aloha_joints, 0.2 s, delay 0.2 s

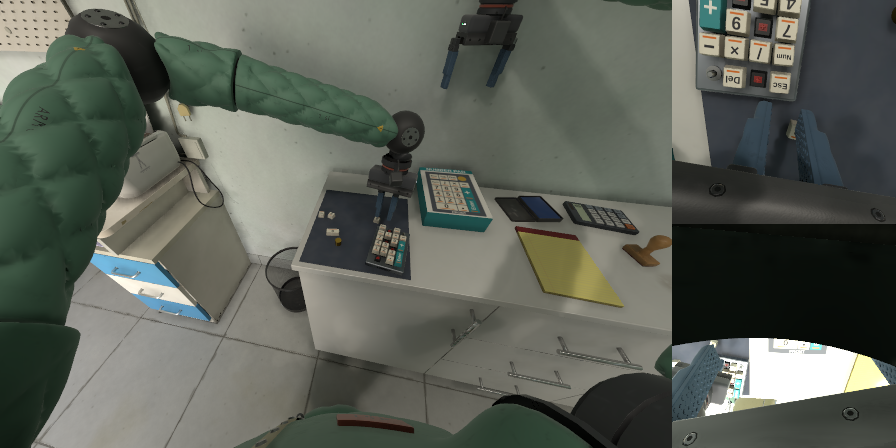R joints 131 57 -114 98 -68 98 -142, 741 -406 326, 0 0 -100, 0 -100 0, 110. L joints 107 7 -106 104 -65 79 58, 578 -191 58, -18 11 -98, 52 85 0, 21. Torso joints 463. Camera 143 -14 466, 71 -7 -70, -11 -99 0
[1.876, 0.121, -1.851, 1.812, -1.143, 1.373, 1.019, 0.19, 2.291, 0.997, -1.987, 1.714, -1.180, 1.716, -2.476, 1.00, 0.463]

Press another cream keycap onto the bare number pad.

[1.855, 0.132, -1.865, 1.782, -1.168, 1.389, 0.926, 0.19, 2.292, 0.999, -1.987, 1.716, -1.180, 1.716, -2.476, 1.00, 0.463]
